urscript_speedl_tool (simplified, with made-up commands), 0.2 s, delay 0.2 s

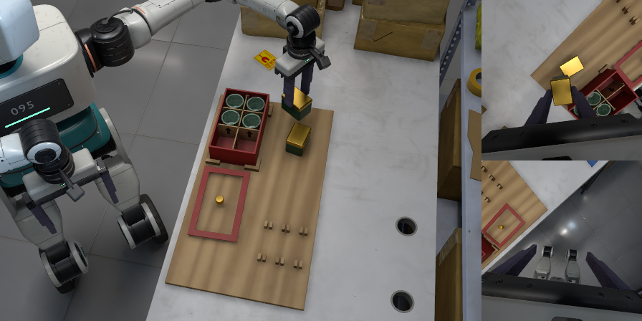R -362 1011 533, 0 100 0, -87 0 -50, 128. L 117 1123 930, 1 100 -1, -73 0 -68, 50. Base. Camera 1272, -2 84 54, 100 3 0

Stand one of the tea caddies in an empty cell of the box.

right: speedl(in_tool([0.000, 0.000, 0.000, 0.00, 0.00, 0.00]), a=5)
right: rq_move(0)
left: speedl(in_tool([0.035, 0.272, -0.007, 0.00, 0.00, 1.30]), a=5)
left: rq_move(175)
set_base([0.000, 0.000, 0.00])
